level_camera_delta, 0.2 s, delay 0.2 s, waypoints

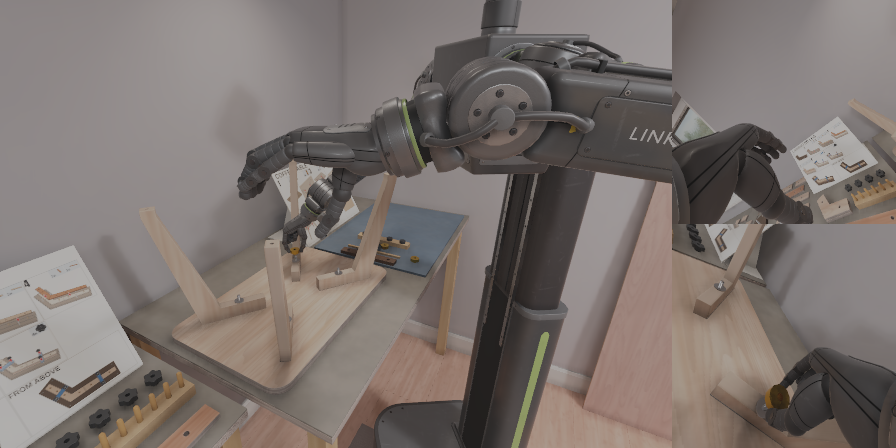R -134 510 1000, 0 100 -1, -100 0 -2, 14, tips 13 20 104, 13 57 105, 6 37 53, -9 36 47, -18 35 43. L -48 126 342, -51 85 12, 83 52 -20, 67, tips 12 1 105, 17 -79 106, 3 -79 105, -11 -79 102, -23 -80 90. Base. Camera 605, 0 39 92, 100 1 0

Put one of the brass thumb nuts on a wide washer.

R500501500500500500486t501511498i501489497m500500500r500500500l501500501 L500500501499499500501t500500500i500500500r500500500l500500500 B501500500
